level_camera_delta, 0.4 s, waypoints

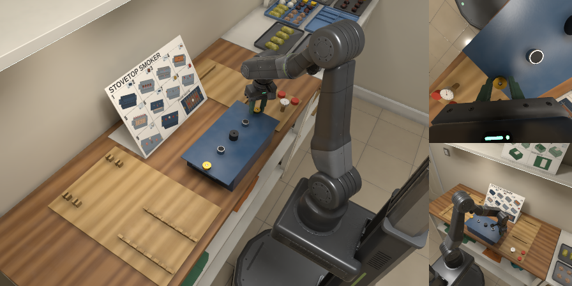R 231 931 1001, 0 100 0, -93 0 -36, 36. Base. Camera 1036, 5 75 66, 100 -7 0

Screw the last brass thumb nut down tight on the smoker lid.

R500500500500498500464 B500500500
